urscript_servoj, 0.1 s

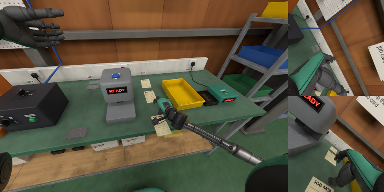R joints 12 48 -37 116 -13 -43 64, 524 -183 56, 52 5 -86, 85 8 52, 59, tips 15 10 125, 24 83 126, 6 83 125, -10 40 66, -22 39 59. L joints 47 29 -2 127 41 -85 121, 521 174 503, 59 -81 0, -75 -55 38, 96, tips 15 12 123, 21 -106 124, 4 -106 125, -13 -107 122, -28 -104 102. Torso joints 328. Camera 108 -15 533, 74 -14 -65, -18 -98 1
servoj([0.2147, 0.8367, -0.6459, 2.0181, -0.2321, -0.7498, 1.1135]) # right
rq_move(99) # right
set_thumb([0.015, 0.010, 0.125]) # right
set_index([0.024, 0.083, 0.126]) # right
set_middle([0.006, 0.083, 0.125]) # right
set_ring([-0.010, 0.040, 0.066]) # right
set_little([-0.022, 0.039, 0.059]) # right
servoj([0.8260, 0.5117, -0.0347, 2.2125, 0.7151, -1.4850, 2.1166]) # left
rq_move(0) # left
set_thumb([0.015, 0.012, 0.123]) # left
set_index([0.021, -0.106, 0.124]) # left
set_middle([0.004, -0.106, 0.125]) # left
set_ring([-0.013, -0.107, 0.122]) # left
set_little([-0.028, -0.104, 0.102]) # left
set_torso([0.328])

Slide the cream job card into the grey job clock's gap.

servoj([-0.1417, 0.8476, -0.4882, 2.1498, -0.7079, -0.6194, 1.4090]) # right
rq_move(150) # right
set_thumb([0.015, 0.020, 0.125]) # right
set_index([0.024, 0.072, 0.126]) # right
set_middle([0.006, 0.071, 0.125]) # right
set_little([-0.021, 0.039, 0.059]) # right
servoj([0.8312, 0.5118, -0.0354, 2.2108, 0.7157, -1.4878, 2.1176]) # left
set_torso([0.327])
